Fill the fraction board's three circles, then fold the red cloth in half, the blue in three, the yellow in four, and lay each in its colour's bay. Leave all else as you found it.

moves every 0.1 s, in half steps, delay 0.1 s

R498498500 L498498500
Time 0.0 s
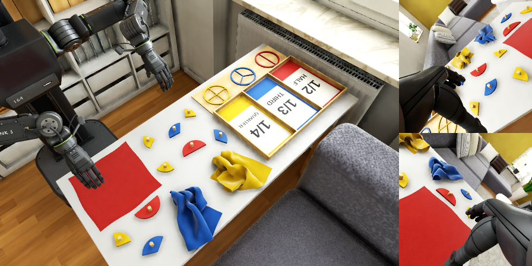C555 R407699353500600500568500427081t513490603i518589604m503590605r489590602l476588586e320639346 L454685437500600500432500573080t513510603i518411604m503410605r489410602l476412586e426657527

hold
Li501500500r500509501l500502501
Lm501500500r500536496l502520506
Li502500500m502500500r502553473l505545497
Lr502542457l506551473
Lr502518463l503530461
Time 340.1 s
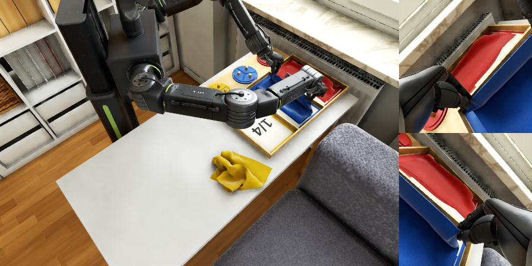C555 R600714438501600500575499566000t512534606i521540605m504540607r492536547l482535543e523658381 L572714476504600494411501453000t507463605i514458605m506462552r492464547l482465543e508642525

R478498486508500491500 L480500486506500489500
R478498486508500491500 L478500486506500489500
R478498486508500491500 L478498486506500489500
R478498488508498491500 L478498486506500489500
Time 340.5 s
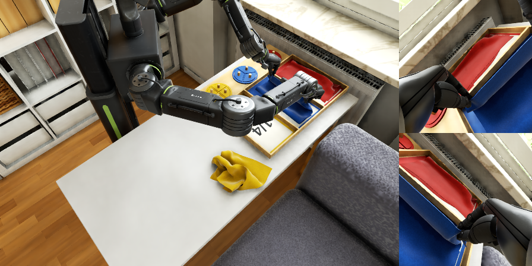C555 R598714436506600504575493566000t512534606i521540605m504540607r492536547l482535543e520658374 L569714474509600497412507454000t507463605i514458605m506462552r492464547l482465543e508641524

R480500486508500491500 L480500486506500491500
R480500486508500491500 L480502488506500491500
R480502488510500492500 L480504488506500491500
R480504488508500491500 L480504488506500489500e500492480
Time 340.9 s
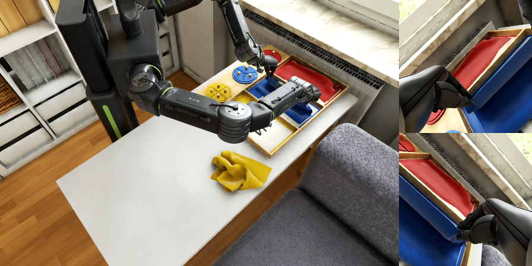C555 R595714434511599509574486566000t512534606i521540605m504540607r492536547l482535543e518659368 L566715471515599500412513454000t507463605i514458605m506462552r492464547l482465543e508640521

R480506488507500493500e484502475 L480504488506500489500
R480506488507500493500e486502477 L480506486504500491500
R480506486507500493500e482502474 L480506488504500491500
R480508488508498491500e482506474 L480508488504500491500
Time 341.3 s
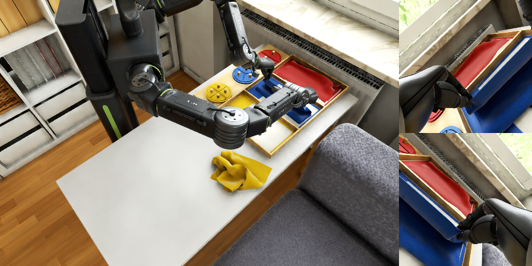C555 R593715432515598513573480565000t512534606i521540605m504540607r492536547l482535543e515659364 L564715469520598503413519454000t507464605i514458605m506462552r492464547l482465543e508639518

R480508488508500491500 L480508488506500491500
R480508488508500491500 L482508489506500491500
R480508488507500493500 L482508489506500491500
R482508489507500493500 L482510489504500491500
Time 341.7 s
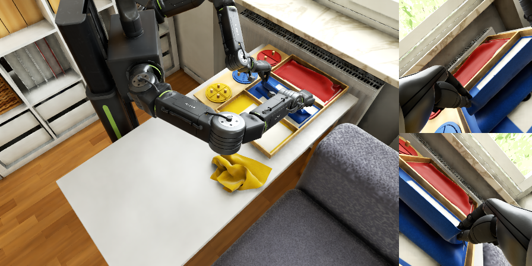C555 R590717430520597517572474564000t512534606i521540605m504540607r492536547l482535543e512660360 L561717468525597505414525455000t507464605i514458605m506462552r492464547l482465543e508639515

R482510489507498493500 L482510489504500491500
R482510489505500493500 L482510489504500491500e505514483
R481510491505500493500 L482510489505500493500e504510480
R481508491505500493500 L483510491505500493500e502506476
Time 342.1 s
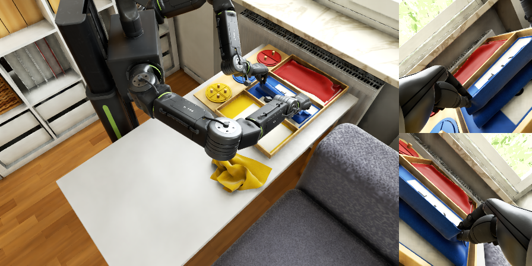C555 R588718428523595520571470564000t512534606i521540605m504540607r492536547l482535543e509661356 L559718466529595507415529456000t507464605i514458605m506462553r492464547l482465543e509640512

R485506495 L487508494e500500476
R489504494505500497500 L491504496503500494500e500498480
R492502499 L492502497e499498486
hold
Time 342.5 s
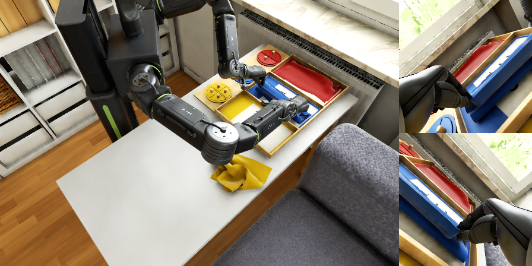C555 R586719427526594522570466563000t512534606i521540605m504540607r492536547l482535543e507663354 L557720465533594510416533456000t507464605i514458605m506462553r492464547l482465543e509640509

hold
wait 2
L500498502
R499500504 L501500504
R499500504498502500500 L503500507498502500500
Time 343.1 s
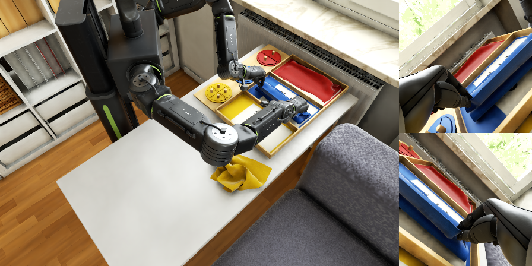C555 R586720427526594523570465562000t512534606i521540605m504540607r492536547l482535543e507664353 L557720464533594510417534457000t507464605i514458605m506462553r492464547l482465543e509640508

R501502506 L505502507e505514515
R501502506498504500500 L506502509498504500500e505514519
R503500509 L506502509e505514519
R503500507 L506502509e503512515
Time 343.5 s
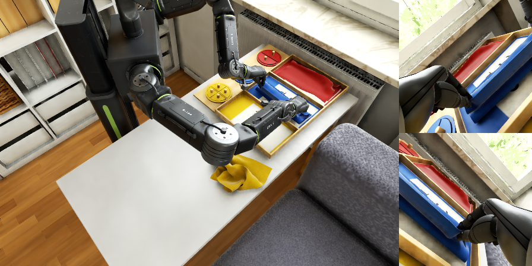C555 R586720427526594522571466562000t512534606i521540605m504540607r492536547l482535543e507664354 L558720465533594509416534457000t507464605i514458605m506462553r492464547l482465543e509641510

R501500506500502500500 L503500507500502498500e504514511
L501500504e503510507
hold
hold
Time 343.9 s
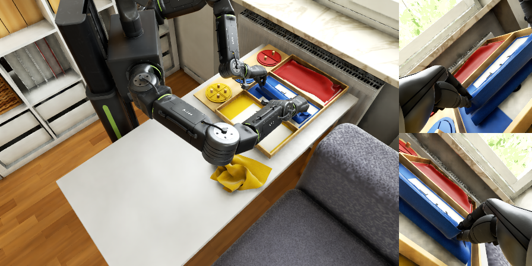C555 R587721428526594522572466561000t512534606i521540605m504540607r492536547l482535543e508665354 L559721466534594509416534458000t507464605i514458605m506462553r492464547l482465543e509643512

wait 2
Rt502512495i498498499m500497496r500500501l500500501 Lt506492497i501507497m500501502r500501501l500500501
Rt501498499i499509501m501509499r500499503l500499503 Lt506505500i500494500m500501503r500501505l500501503
Rt501488499i499516501m501517500r500498507l500499504 Lt506511500i498485501m500501508r500503506l500501504
Rt501487499i501516500m501516499r500499504l500499503 Lt506515500i498483501m500501507r500501506l500501503
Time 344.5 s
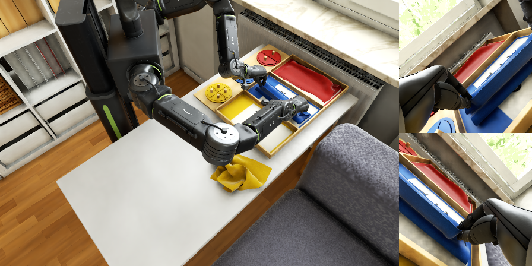C555 R587721428526594522572466561000t512533605i521542605m505543606r492535548l482534544e508665354 L559721466534594509416534458000t507465605i514458605m506463554r492465549l482466544e509643512

Ri500512499 Lt503512499i499487500m500500506
Ri500505499m500503500r500500502l500500501 Lt501506500i500496500m500500502r500499503l500500501
Rt500499500r500499502l500500501 Lt500501500m500500501l500500501
Rr500500502l500500501 Lr500500501l500500501
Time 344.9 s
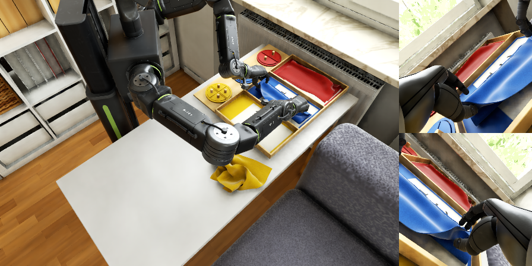C555 R587721428526594522572466561024t513521604i520557606m506558605r492534553l481534547e508665354 L559721466534594509416534458014t513479604i513441605m506463562r492466555l482467547e509643512

Rl501499502 Ll501501502
Rr500500501l501499502 Ll501501502
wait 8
R498496502 L498496502
R498492502 L498492502
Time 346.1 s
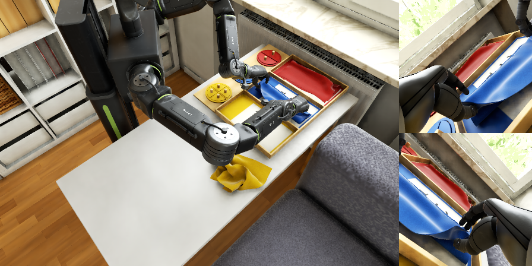C555 R587721428526594522572466561024t513521604i520557605m506558605r492534555l482532550e508665354 L559721466534594509416534458013t513479605i513442606m506463562r492466556l482468550e509643512

R496486501 L498486500
R496480501 L498482500
R496476499 L496478499
R496474499 L496474499e494482501
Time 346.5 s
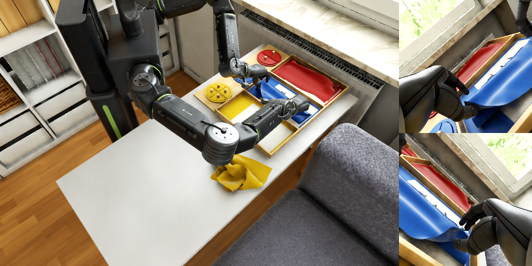C555 R587719428526594522572466561024t513521604i520557605m506558605r492534555l482532550e508664354 L559719466534594508416534458013t513479605i513442606m506463562r492466556l482468550e509642512

R496472499 L496472499e494480501
R496472499 L496470499500500502500e492476499
R494466497497500504500 L494466497497498506500
R493462493492500509500 L491462494494496511500e487466502
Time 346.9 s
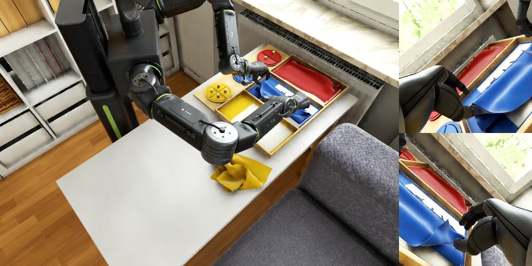C555 R586715428526594522572466561024t513521604i520557605m506558605r492534555l482532550e507662353 L559715466534594509416534458013t513479605i513442606m506463562r492466556l482468550e508639512

R492454488487502514500 L487454492491494517500e482454499
R491446484482502519500 L486448489488492522500e476444496
R489442482480502523500 L482442487485490528500e472442497
R487440481479502527500 L480440484483490529500e475450504
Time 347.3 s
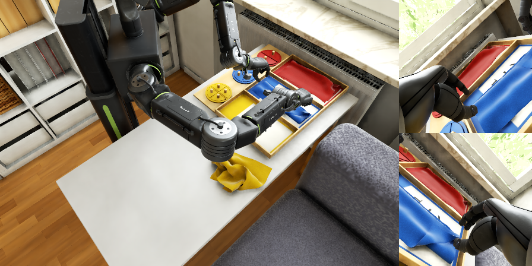C555 R586708425519597515574475562024t513521604i520557605m506558605r492534555l482532550e507658353 L557708464525597505415525454013t513479605i513442606m506463562r492466556l482468550e506633512

R487440481479502527500 L480440484483488529500e475454504
R487442483479502525500 L482442487483490529500e477460502
R488452486482502521500 L484452489486492524500e482470501
R490462488487500516500 L487464492491494519500
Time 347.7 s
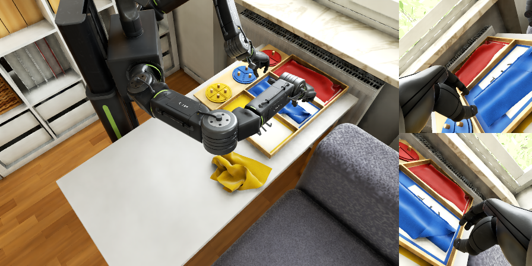C555 R584700422506600505577492563024t513521604i520557605m506558605r492534555l482532550e507652355 L554700461510599497415507448013t513479605i513442606m506463562r492466556l482468550e502625513

R493476495492500511500 L493476495494496511500
hold
hold
L498498502
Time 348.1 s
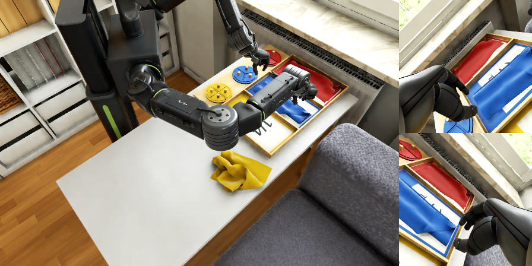C555 R583696420500600500578500563024t513521604i520557605m506558605r492534555l482532550e508649357 L553696460503600494416500446013t513479605i513442606m506463562r492466556l482468550e500622513

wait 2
Rt503501501i500504501
Rt523513498i501520500m500510502r500500504l500500501
Rt539529487i502540493m500535502r498508529l500500512
Rt538543473i502551481m499558489r494543545l494519534
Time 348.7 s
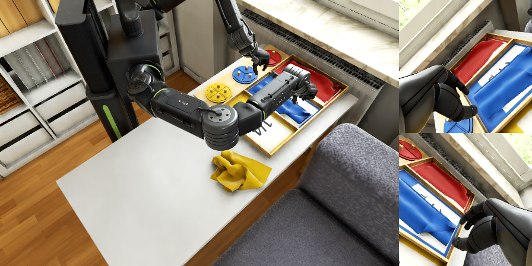C555 R583696420500600500578500563026t521524605i521564606m506560606r492533556l482532550e508649357 L553696460503600494416500446013t513479605i513442606m506463562r492466556l482468550e500622513

Rt516549464i501538480m498554480r492580524l484554530
Rt496540468i500521484m498533480r495578495l483567507
Rt489523482r500545481l488548488
Rt493507496i499500500m500503497
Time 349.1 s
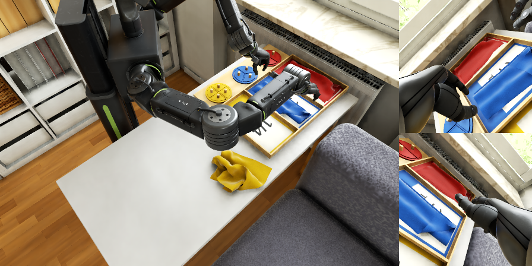C555 R583696420500600500578500563029t557578568i523616586m504623591r484607594l468582586e508649357 L553696460503600494416500446013t513479605i513442606m506463562r492466556l482468550e500623513

Rt497494506i494482515m499486510r501498501l499503497
Rt495482511i491454524m499441516r502459518l502486509
Rt486471510i494434517m501417488r505423501l510450510
Rt476464501i498447506m502433465r506425468l515436483
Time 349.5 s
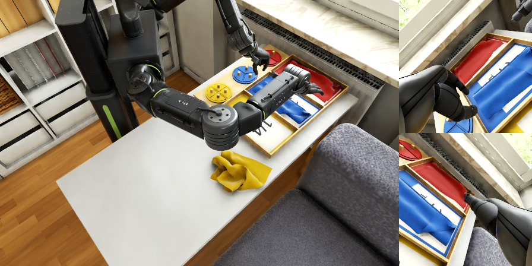C555 R583696420500600500578500563010t548579570i516599600m503603602r486608593l465596577e508649357 L553696460503600494416500446013t513479605i513442606m506463562r492466556l482468550e500623513

Rt477470495i500471498m503471464r504459459l513453466
Ri500490498m501494483r502490474l508484471
Rt492490497i500495499m500498494
Ri500496499m500500496r500500495l501500496
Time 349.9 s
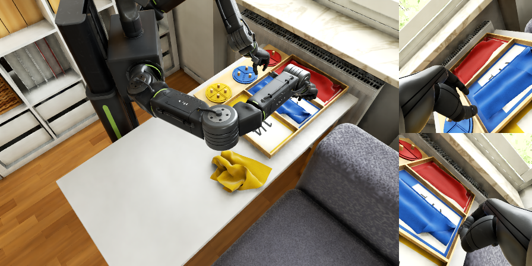C555 R582696420500600500578500563000t522542570i514546606m505537567r492534561l481532555e508649357 L553696460503600494416500446013t513479605i513442606m506463562r492466556l482468550e500623513

R499502504500500498500t497497499i501496499l500500497
R498510510499500496500
R499522518499502492500r500500499
R501536527500502490500i500499500
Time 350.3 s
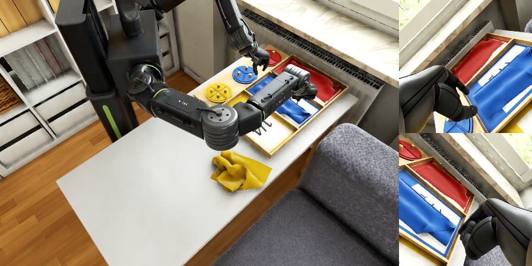C555 R583697421501600500578499563000t518537568i515541605m505537563r492534556l481532551e508649357 L553696460503600494416500446013t513479605i513442606m506463562r492466556l482468550e500623513

R502546535500502486500e514506515
R501552539499502484500
R501554541499502484500
R499554540499504484500
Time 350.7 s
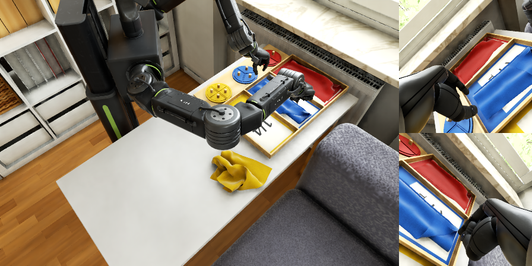C555 R584703425507600500578495562000t517537568i515540605m505537563r492534556l481532550e510650358 L553696460503600494416500446013t513479605i513442606m506463562r492466556l482468550e500622513

R501554541501504484500
R501554541501502484500
R501552539501502484500
R500550536500502486500
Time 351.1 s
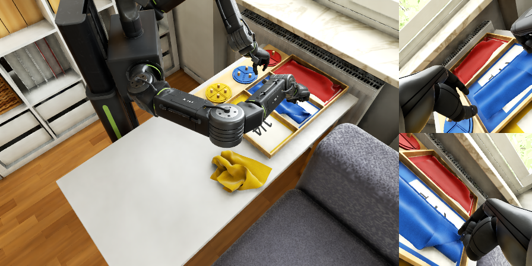C555 R584712431515599499579488560000t517537568i515540605m505537563r492534556l481532550e512653361 L553696460503600494416500446013t513479605i513442606m506463562r492466556l482468550e500622513

R499542530500502488500
R498534520
R498526512
R499522506
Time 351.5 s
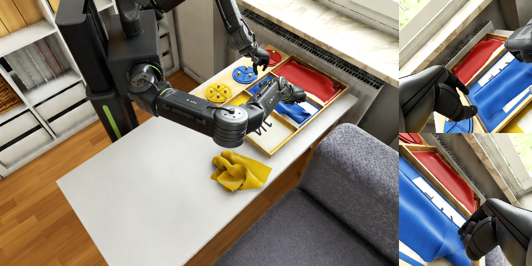C555 R585719436521598499578483560000t517537568i515540605m505537563r492534556l481532550e515657364 L553696460503600494416500446013t513479605i513442606m506463562r492466556l482468550e500622513

R498520502
R498518500
R498516500
R498516500
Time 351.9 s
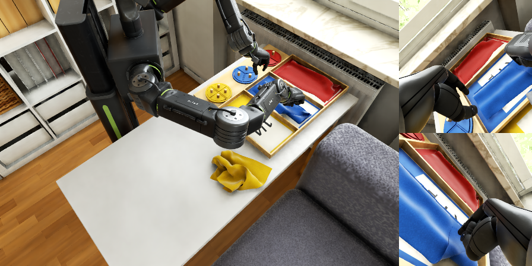C555 R585722436522598499578483560000t517537568i515540605m505537563r492534556l481532550e515660364 L553696460503600494416500446013t513479605i513442606m506463562r492466556l482468550e500622513

R498512500
R499508496
R497504491
R498500489e497496495
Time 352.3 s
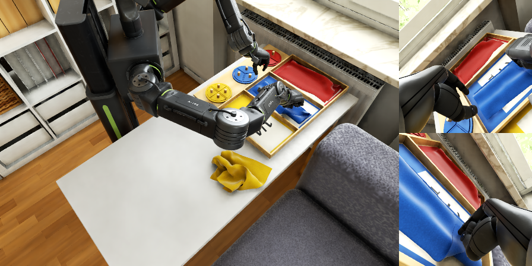C555 R585724436522598499578483560000t517537568i515540605m505537563r492534556l481532550e515661364 L553696460503600494416500446013t513479605i513442606m506463562r492466556l482468550e500622513

R498498487e497494495
R498498487e497496495
R499498486e497496495
R499496486
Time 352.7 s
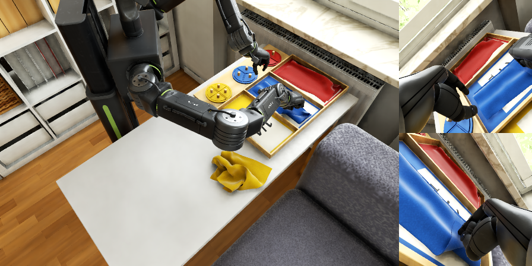C555 R585725434522598499578483560000t517537568i515540605m505537563r492534556l481532550e515660363 L553696460503600494416500446013t513479605i513442606m506463562r492466556l482468550e500622513

R500496486
R499496486
R499498486
R499498486
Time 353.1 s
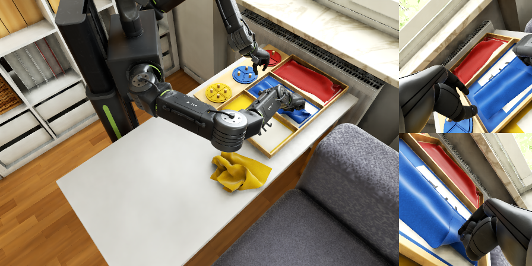C555 R585724431522598499578483560000t517537568i515540605m505537563r492534556l481532550e514660362 L553696460503600494416500446013t513479605i513442606m506463562r492466556l482468550e500622513

R498498487
R500498490
R499498492
R499498496
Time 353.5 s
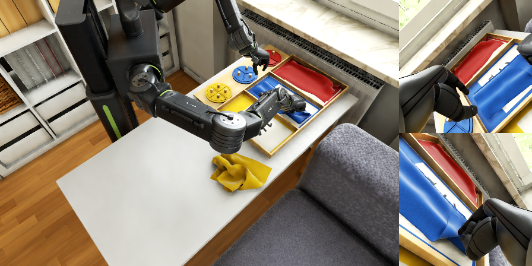C555 R585724429522598499578483560000t517537568i515540605m505537563r492534556l481532550e513660361 L553696460503600494416500446013t513479605i513442606m506463562r492466556l482468550e500622513

hold
hold
hold
R497494504
R497492508
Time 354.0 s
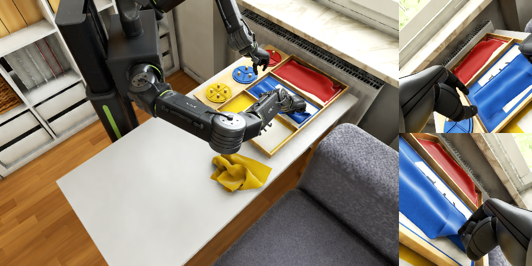C555 R585724429522598499578483560000t517537568i515540605m505537563r492534556l481532550e513660360 L553696460503600494416500446013t513479605i513442606m506463562r492466556l482468550e500622513

R493488515
R492488521
R491490525
R491494527500500498500
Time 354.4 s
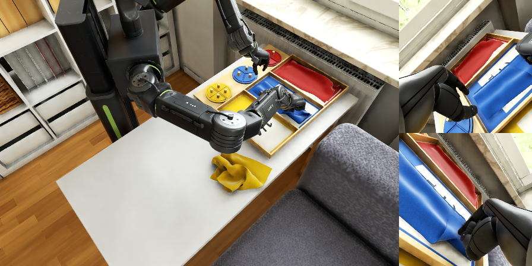C555 R585723430522598499578483560000t517537568i515540605m505537563r492534556l481532550e513659361 L553696460503600494416500446013t513479605i513442606m506463562r492466556l482468550e500622513

R489500527
R490504525
R491508519
R494510511
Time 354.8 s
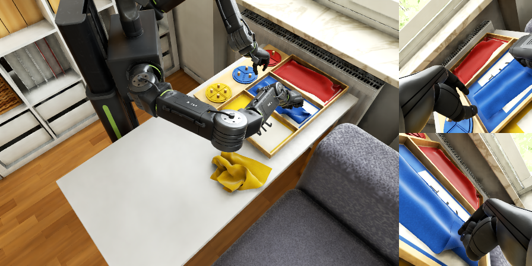C555 R584723434523597499578482560000t517537568i515540605m505537563r492534556l481532550e514660362 L553696460503600494416500446013t513479605i513442606m506463562r492466556l482468550e500622513

R497510506
R498510502
R500508498
R501506496
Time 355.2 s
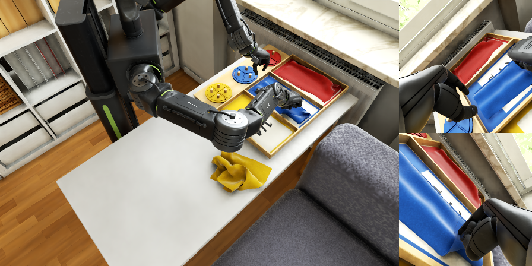C555 R583725435523597499578482560000t517537568i515540605m505537563r492534556l481532550e514661363 L553696460503600494416500446013t513479605i513442606m506463562r492466556l482468550e500622513

R503502492
R504500491
R504498491
R504498491
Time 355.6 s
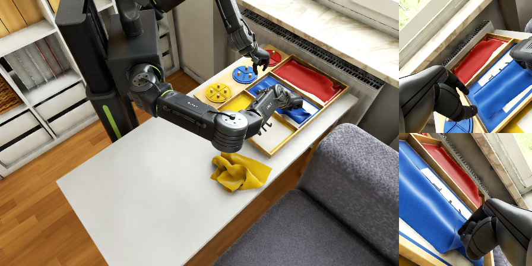C555 R584726434523597499578482560000t517537568i515540605m505537563r492534556l481532550e514662363 L553696460503600494416500446013t513479605i513442606m506463562r492466556l482468550e500622513

R504498491
R506498491
R506498491
R506498491
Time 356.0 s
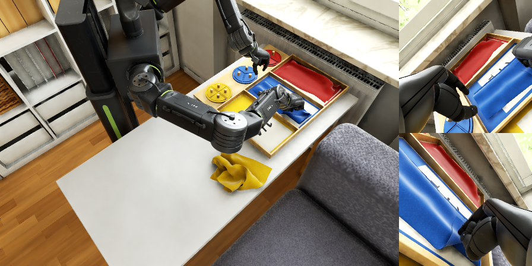C555 R585726432523597499578482560000t517537568i515540605m505537563r492534556l481532550e514662362 L553696460503600494416500446013t513479605i513442606m506463562r492466556l482468550e500622513

R504498491
R504498491
R504498491e503492505
R504498491
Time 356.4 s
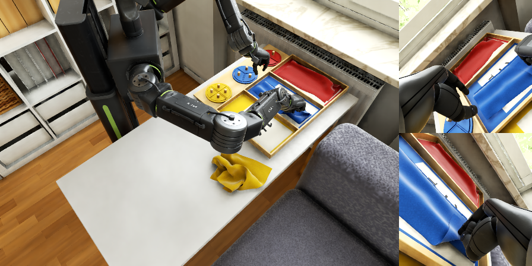C555 R586726431523597499578482560000t517537568i515540605m505537563r492534556l481532550e514661362 L553696460503600494416500446013t513479605i513442606m506463562r492466556l482468550e500622513

R503498492
R503498494
hold
hold
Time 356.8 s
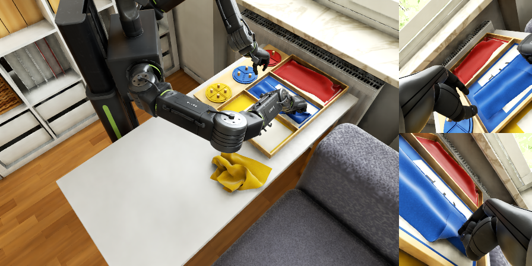C555 R587726429523597499578482560000t517537568i515540605m505537563r492534556l481532550e513660362 L553696460503600494416500446013t513479605i513442606m506463562r492466556l482468550e500622513

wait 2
R497494504
R497490506
R496486509500500502500
R496484513
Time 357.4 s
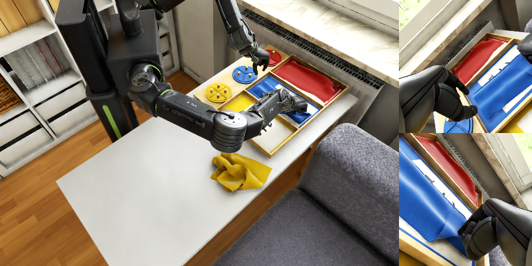C555 R587725429523597499578482560000t517537568i515540605m505537563r492534556l481532550e513660362 L553696460503600494416500446013t513479605i513442606m506463562r492466556l482468550e500622513

R494486521
R495490528
R494494532
R496498534
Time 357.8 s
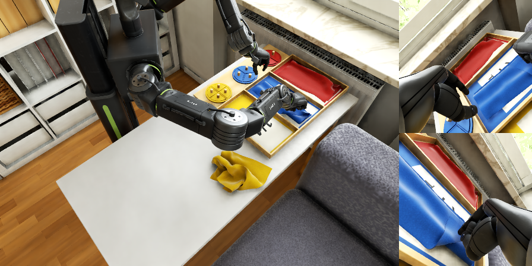C555 R586723432522598499578483560000t517537568i515540605m505537563r492534556l481532550e514659363 L553696460503600494416500446013t513479605i513442606m506463562r492466556l482468550e500622513

R494500533
R494502532
R496504524
R497508516
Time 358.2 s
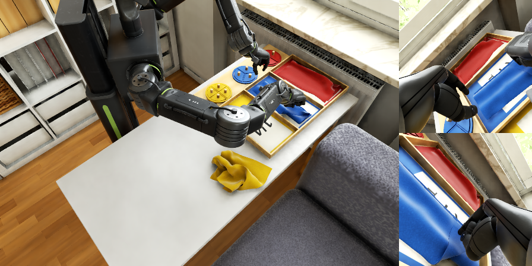C555 R586723437522598499578483560000t517537568i515540605m505537563r492534556l481532550e516659366 L553696460503600494416500446013t513479605i513442606m506463562r492466556l482468550e500622513

R499508508
R497508504
hold
hold
